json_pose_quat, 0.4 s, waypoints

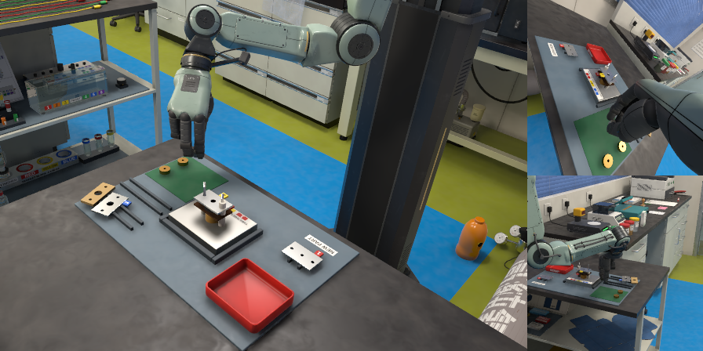R 502 -142 89, 1 1 -100, 79 61 1, 3, tips 20 46 148, 30 68 150, 8 68 149, -14 51 68. Base. Camera 1066 584 641, -61 -57 -56, -71 70 8
{"arm": {"position": [0.502, -0.142, 0.089], "rotation": [0.002, 0.440, 0.898, 0.006], "gripper": 0.003, "thumb": [0.020, 0.046, 0.148], "index": [0.030, 0.068, 0.150], "middle": [0.008, 0.068, 0.149], "ring": [-0.014, 0.051, 0.068]}, "base": [0.000, 0.000, 0.000]}

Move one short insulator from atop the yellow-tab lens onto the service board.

{"arm": {"position": [0.490, -0.162, 0.033], "rotation": [0.002, 0.440, 0.898, 0.001], "gripper": 0.000, "thumb": [0.020, 0.054, 0.146], "index": [0.030, 0.064, 0.149], "middle": [0.008, 0.064, 0.148]}}
